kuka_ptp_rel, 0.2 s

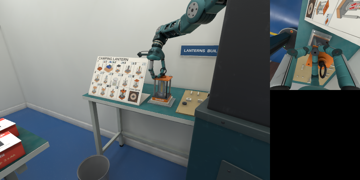R joints -67 52 31 35 -102 63, 221 495 170, 0 0 -100, 99 10 0, 22, tips 0 -19 154, 17 10 154, -17 10 154. Torso joints 825. Base. Camera -408 41 370, 66 66 -35, 70 -72 -2

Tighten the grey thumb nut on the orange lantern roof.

PTP_REL {A1 -0.03, A2 -0.22, A3 0.51, A4 0.03, A5 -0.21, A6 0.19}
GRIP(5.5)
SET_thumb({thumb_x 0.0, thumb_y 10.0, thumb_z -4.8})
SET_index({index_x -12.3, index_y -7.4, index_z -7.0})
SET_middle({middle_x 13.1, middle_y -7.2, middle_z -6.9})
